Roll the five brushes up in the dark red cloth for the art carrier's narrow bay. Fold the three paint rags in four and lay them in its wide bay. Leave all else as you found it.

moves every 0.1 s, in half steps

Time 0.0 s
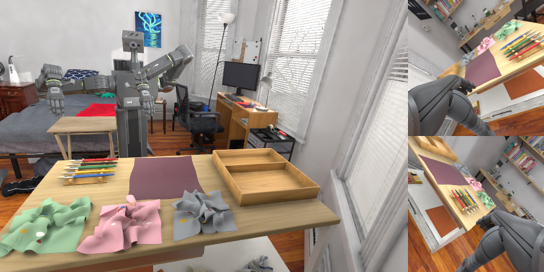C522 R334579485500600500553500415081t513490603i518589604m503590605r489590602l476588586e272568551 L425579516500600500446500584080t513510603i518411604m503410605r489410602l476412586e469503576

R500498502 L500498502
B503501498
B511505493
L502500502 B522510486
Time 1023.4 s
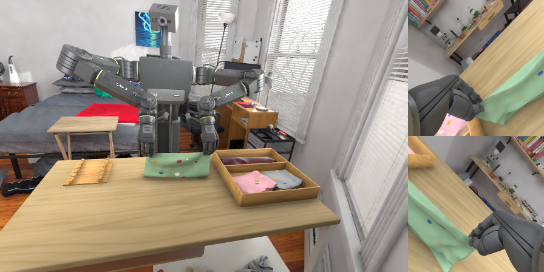C522 R455595426495600505526506404000t513536603i519544606m503540605r490538602l477540592e383516444 L510596439502600507475494597000t513468604i518457606m503457606r489462602l477460592e563524500

R501518492504500501500 L501518492504500501500
R502518489 L502518489
R503518485504500501500 L504518487504500501500
R503518485504500501500 L505518485504500501500
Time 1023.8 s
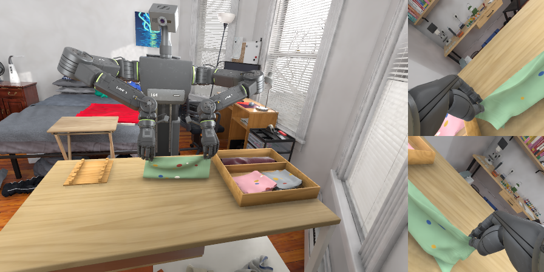C522 R456599424494600508526509404000t513536603i519544606m503540605r490538602l477540592e384518444 L511599438501600510475491596000t513468604i518457606m503457606r489462602l477460592e562525498

R505518483504500501500 L505518483504500501500
R505518481506500501500 L505518481506500501500
R506518479506500501500 L504518479506500501500
R506518477506500501500 L506518477507500503500
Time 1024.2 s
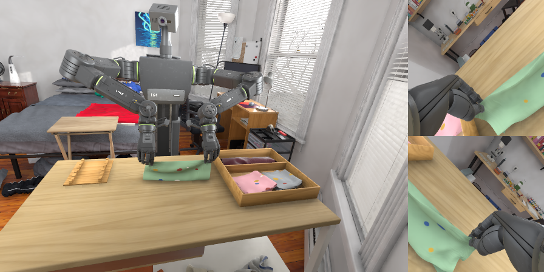C522 R456602420493599511525512404000t513536603i519544606m503540605r490538602l477540592e385520443 L512602434501599513475487596000t513468604i518457606m503457606r489462602l477460592e561527496

R506518477507500503500 L506518477507500503500e487504482
R506518477507500503500 L506518477507500503500
R504516479506500501500 L507516480506500501500
R504512487 L504512487
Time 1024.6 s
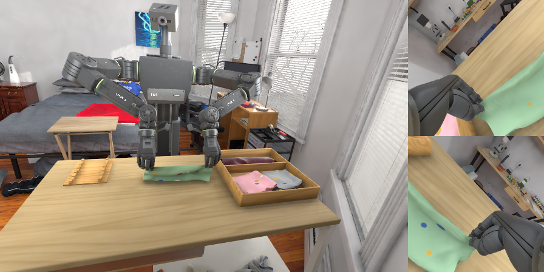C522 R458605417492599515525517405000t513536603i519544606m503540605r490538602l477540592e388522442 L513605430499599517475483595000t513468604i518457606m503457606r489462602l477460592e559527494

R501506496502500500500
hold
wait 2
R500498498 L502498498
R501498494 L502498491502500500500
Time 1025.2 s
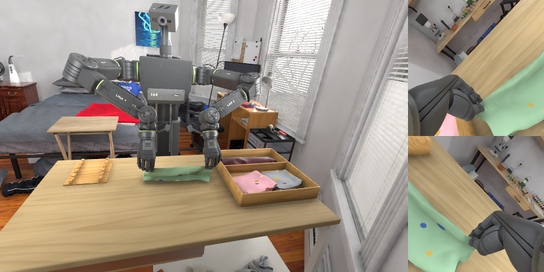C522 R458606416492598516525517405000t513536603i519544606m503540605r490538602l477540592e389522442 L513606430499598517475483595000t513468604i518457606m503457606r489462602l477460592e558528493

R502498489502500500500 L504498487
R503498485e510498498 L503498483
R503498483502500502500e514496499 L505498481502500502500
R505498481 L505498481e488498488
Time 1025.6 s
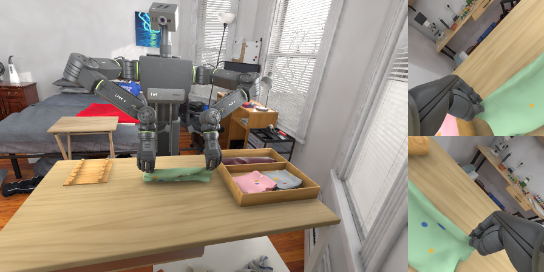C522 R458605414492598517525518405000t513536603i519544606m503540605r490538602l477540592e390522442 L514606427499598519475482595000t513468604i518457606m503457606r489462602l477460592e557528492

R503500483 L505500483e488504488
R503498485 L503498485
L502500491
hold
